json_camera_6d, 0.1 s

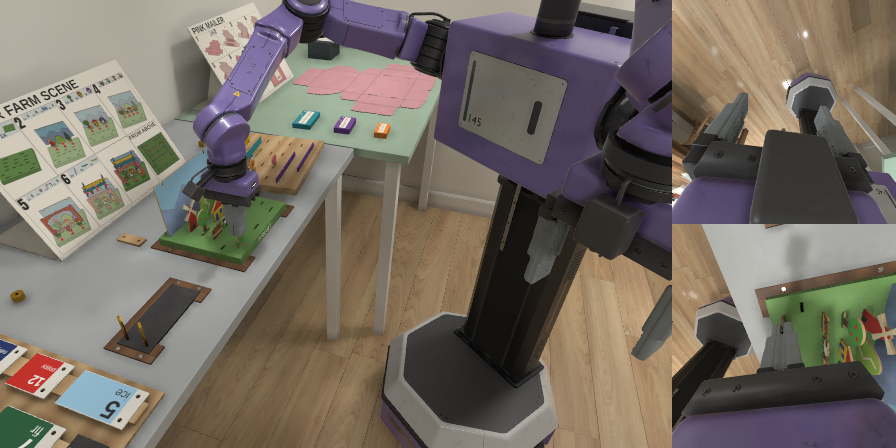R -193 7 885, 0 81 59, -94 -20 27, 3. L 224 68 396, 0 81 59, -55 -50 67, 94. Base. Camera 595, 0 -81 -59
{"right": {"position": [-0.193, 0.007, 0.885], "rotation": [-0.335, 0.558, -0.760, -0.942, -0.198, 0.270], "gripper": 0.003}, "left": {"position": [0.224, 0.068, 0.396], "rotation": [-0.838, 0.322, -0.441, -0.546, -0.497, 0.674], "gripper": 0.094}, "base": [0.000, 0.000, 0.000]}

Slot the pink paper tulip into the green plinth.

{"right": {"position": [-0.192, 0.012, 0.888], "rotation": [-0.334, 0.557, -0.760, -0.943, -0.198, 0.269], "gripper": 0.000}, "left": {"position": [0.224, 0.068, 0.396], "rotation": [-0.838, 0.322, -0.441, -0.546, -0.497, 0.674], "gripper": 0.094}, "base": [0.000, 0.000, 0.000]}
